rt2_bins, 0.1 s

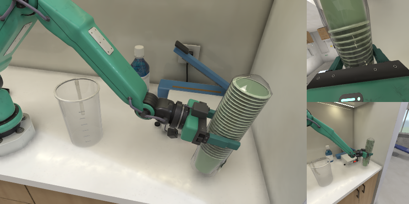R 695 -8 179, 98 -1 -19, 1 100 0, 76. Camera 566 -431 553, -13 79 -59, 98 18 3

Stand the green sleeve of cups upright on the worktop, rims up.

0 128 128 125 128 120 129 87
